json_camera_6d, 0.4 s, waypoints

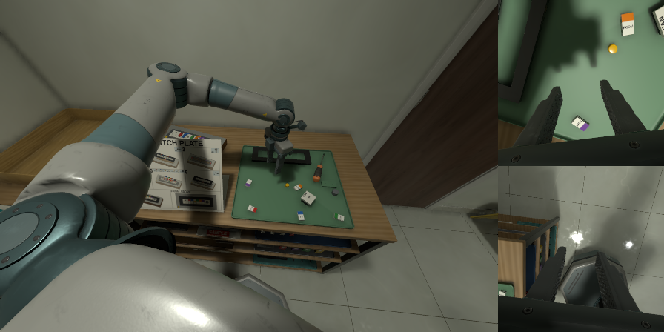R 602 265 331, 0 64 77, -12 77 -63, 44. L 106 -2 739, 0 64 77, 41 70 -58, 58. Base. Head 27 50. Camera 666, 0 -64 -77
{"right": {"position": [0.602, 0.265, 0.331], "rotation": [0.993, 0.089, -0.073, -0.115, 0.765, -0.633], "gripper": 0.044}, "left": {"position": [0.106, -0.002, 0.739], "rotation": [0.910, -0.316, 0.268, 0.414, 0.699, -0.583], "gripper": 0.058}, "base": [0.000, 0.000, 0.000], "head": [0.471, 0.871]}

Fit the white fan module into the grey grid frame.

{"right": {"position": [0.602, 0.265, 0.331], "rotation": [0.993, 0.088, -0.074, -0.115, 0.765, -0.633], "gripper": 0.044}, "left": {"position": [0.241, 0.087, 0.683], "rotation": [0.733, -0.519, 0.439, 0.680, 0.563, -0.469], "gripper": 0.058}, "base": [0.000, 0.000, 0.000], "head": [0.471, 0.871]}
